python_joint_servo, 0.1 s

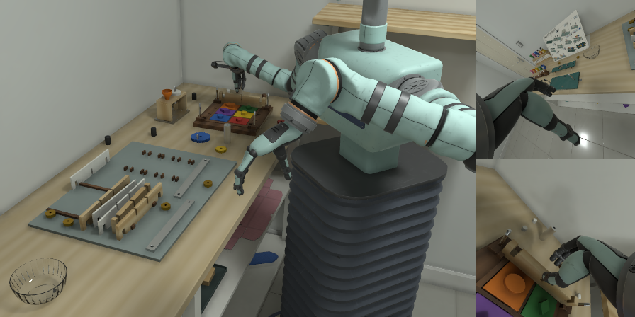R joints -20 41 61 85 46 -123 114, 20 -769 91, -3 -1 -100, -70 -71 3, 24, tips 13 21 104, 18 57 105, 3 58 106. L joints 71 88 -42 113 108 -94 74, 484 315 362, 0 0 -100, -100 0 0, 81, tips 13 10 103, 18 -89 104, 3 -90 105. Torso joints 295. Base. Camera 860 995 828, -38 -79 -48, -91 42 2
right.servo_j([-0.348, 0.716, 1.069, 1.489, 0.802, -2.140, 1.993])
right.gripper.move(0.024)
right.move_thumb(0.013, 0.021, 0.104)
right.move_index(0.018, 0.057, 0.105)
right.move_middle(0.003, 0.058, 0.106)
left.servo_j([1.231, 1.527, -0.732, 1.975, 1.885, -1.638, 1.285])
left.gripper.move(0.081)
left.move_thumb(0.013, 0.010, 0.103)
left.move_index(0.018, -0.089, 0.104)
left.move_middle(0.003, -0.090, 0.105)
torso.move(0.295)
base.move(0.000, 0.000, 0.000)

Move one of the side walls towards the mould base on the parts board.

right.servo_j([-0.344, 0.722, 1.080, 1.491, 0.808, -2.157, 1.991])
right.move_middle(0.003, 0.058, 0.105)
